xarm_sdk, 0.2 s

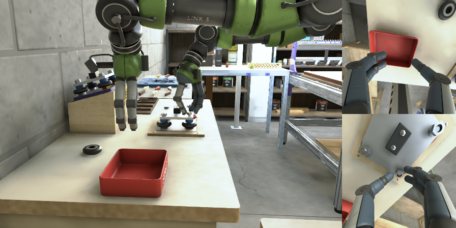R 547 9 76, -1 -1 -100, -50 -87 1, 22, tips 0 -20 145, 12 19 147, -12 19 146. L 558 368 131, 0 0 -100, 37 -93 0, 54, tips 0 36 145, 12 -35 146, -12 -35 146. Base. Camera 247 897 291, 37 -90 -24, -93 -38 0
right.set_servo_cartesian([547.1, 9.3, 76.1, 179.3, 0.1, -30.0])
right.set_gripper_position(146)
right.move_thumb(0.0, -20.1, 145.2)
right.move_index(11.5, 18.6, 146.7)
right.move_middle(-11.5, 18.8, 146.3)
left.set_servo_cartesian([558.4, 367.6, 131.1, -180.0, 0.2, 21.9])
left.set_gripper_position(361)
left.move_thumb(0.0, 35.9, 145.4)
left.move_index(11.5, -34.7, 146.5)
left.move_middle(-11.5, -34.7, 146.5)
base.move(0.0, 0.0, 0.0)

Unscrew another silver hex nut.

right.set_servo_cartesian([549.0, 10.6, 76.2, 180.1, -0.4, -53.4])
right.move_thumb(0.0, -19.4, 145.5)
right.move_index(11.5, 18.5, 146.7)
right.move_middle(-11.5, 18.2, 146.2)
left.set_servo_cartesian([558.7, 367.7, 131.0, -180.0, 0.2, 21.9])
left.set_gripper_position(364)
left.move_thumb(0.0, 36.2, 145.4)
left.move_index(11.5, -34.4, 146.6)
left.move_middle(-11.5, -34.4, 146.6)
base.move(-0.1, -0.1, 0.0)
